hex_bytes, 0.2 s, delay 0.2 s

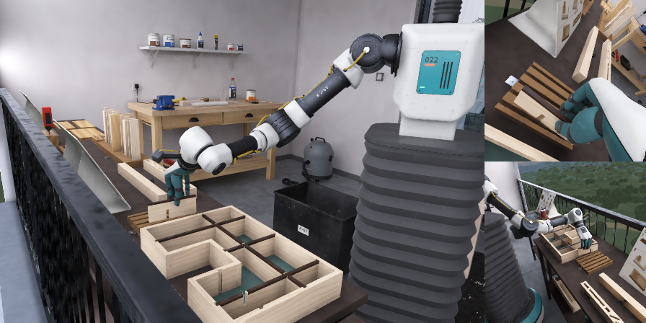R -188 407 979, 0 100 0, -59 0 81, 3, tips 16 36 124, 21 54 126, 4 54 125, -13 52 122, -28 51 109. Base. Camera 509, 1 28 96, 100 -3 0

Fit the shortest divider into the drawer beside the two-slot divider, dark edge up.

8376AC7A77F1802690FFF800800800800800800800800800800800800800800800800800800
